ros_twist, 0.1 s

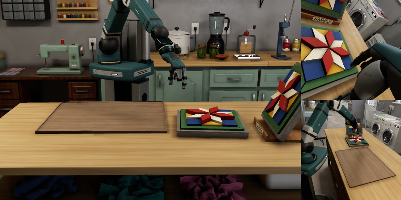R 336 580 166, 0 0 -100, 45 89 0, 52, tips 15 1 125, 16 92 125, 6 44 74. Base. Camera 1630 1239 506, -82 -50 -27, -52 85 -1

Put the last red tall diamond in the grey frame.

finished: true
